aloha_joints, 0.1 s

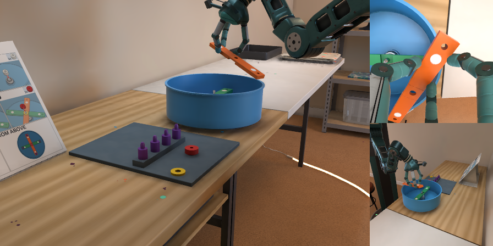R joints -17 47 92 47 -115 110, 571 234 212, 29 12 -95, 36 -93 -1, 48, tips 0 -26 154, 31 18 153, -31 18 153. Torso joints 624. Base. Camera -634 684 370, 92 -24 -31, -25 -97 1
[-0.303, 0.828, 1.612, 0.820, -2.010, 1.921, 0.33, 0.000, -0.026, 0.154, 0.031, 0.018, 0.153, -0.031, 0.018, 0.153, 0.624, 0.000, 0.000, 0.000]

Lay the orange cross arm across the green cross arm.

[-0.378, 0.908, 1.375, 0.790, -2.005, 1.808, 0.22, 0.000, -0.016, 0.150, 0.029, 0.017, 0.152, -0.029, 0.017, 0.152, 0.624, 0.000, 0.000, 0.000]
